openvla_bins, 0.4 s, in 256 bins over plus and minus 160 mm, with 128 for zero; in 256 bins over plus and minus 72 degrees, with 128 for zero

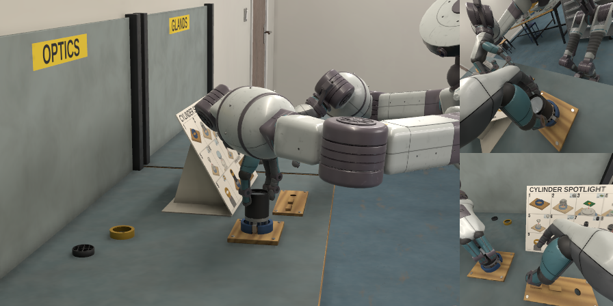R 130 16 1984, -18 93 -32, -95 -8 30, 48, tips 21 11 153, 21 104 155, 8 55 93. L 68 100 1807, -1 98 22, -68 15 -72, 56, tips 23 -18 154, 34 -93 155, 9 -95 155. Base. Camera 600, 1 -97 -22

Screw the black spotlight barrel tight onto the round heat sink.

128 128 128 128 128 128 103 128 128 128 128 128 128 128 128 128 128 128 128 128 87 120 142 127 131 128 128 123 128 128 125 128 128 128 128
